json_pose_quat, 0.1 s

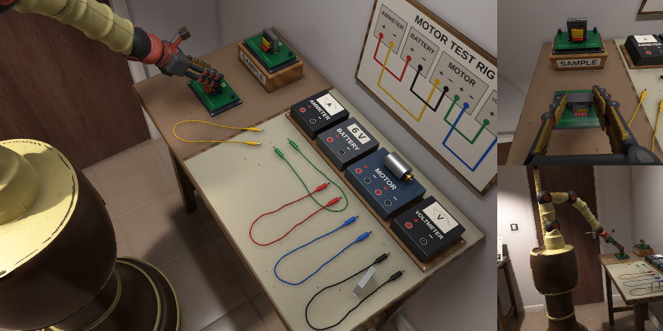R 666 103 934, 70 -13 -70, -18 -98 1, 54. Camera 120 -702 1851, 37 43 -83, 75 -66 -1
{"arm": {"position": [0.666, 0.103, 0.934], "rotation": [0.037, 0.920, -0.080, 0.383], "gripper": 0.054}}

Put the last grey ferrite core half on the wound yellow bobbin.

{"arm": {"position": [0.665, 0.103, 0.928], "rotation": [0.035, 0.918, -0.081, 0.387], "gripper": 0.042}}
